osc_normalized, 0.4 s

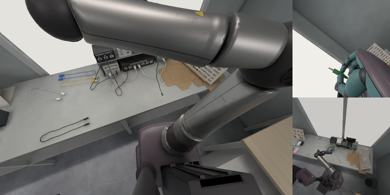R 412 129 687, 100 -6 -1, -6 -100 0, 0, tips 18 35 106, 19 55 108, 7 45 62, -10 43 56, -22 42 51. Base. Head -6 61. Camera 6 147 753, 48 -5 -87, -11 -99 0

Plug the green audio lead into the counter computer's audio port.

[0.060, -0.056, -0.056, 0.003, 0.043, 0.042, 1.00, 0.000, 0.000, 0.000, 0.000, 0.000, 0.000, 0.000, 0.000, 0.000, 0.000, 0.000, 0.000, 0.000, 0.000, 0.000, 0.000, 0.000, 0.000, 0.000, 0.000]
